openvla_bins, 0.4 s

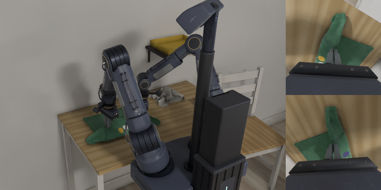R -17 109 1744, -10 81 58, 26 58 -77, 4. L -182 154 1653, -10 81 58, -72 -46 52, 2. Base. Camera 985, 2 -88 -47

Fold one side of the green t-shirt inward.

140 127 105 139 103 116 15 141 127 105 132 149 148 0 128 128 128
